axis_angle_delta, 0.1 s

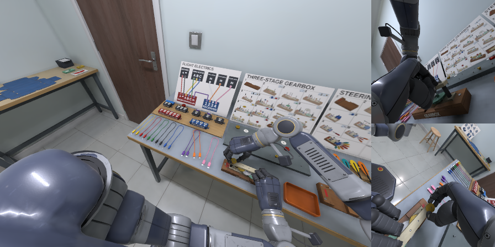R 442 -41 80, 0 -1 -100, -30 96 -1, 17, tips 15 31 124, 24 63 125, 6 62 125, -10 41 58, -21 41 52. L 432 -150 70, 80 26 -54, -51 -18 -84, 0, tips 21 -44 80, 17 -48 124, 6 -43 74, -10 -40 66, -22 -38 60. Base. Camera 106 34 573, 64 31 -70, 43 -90 0

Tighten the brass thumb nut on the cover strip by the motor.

right position: 0.0 0.0 -0.1; rotation: 0.00 0.00 -1.00 15.5; gripper: 0.2; thumb: 0.2 1.7 -0.5; index: -0.2 -0.7 -0.2; middle: 0.0 -0.6 -0.2; ring: 0.0 0.0 -0.1; little: 0.0 0.0 0.0
left position: 0.1 0.3 -0.7; rotation: 0.47 0.83 0.30 0.8; thumb: 0.1 -0.1 0.1; index: 0.3 1.3 -0.6; middle: 0.0 0.0 0.1; ring: 0.0 0.0 0.0; little: 0.0 0.0 0.1
base: 0.0 0.0 0.0
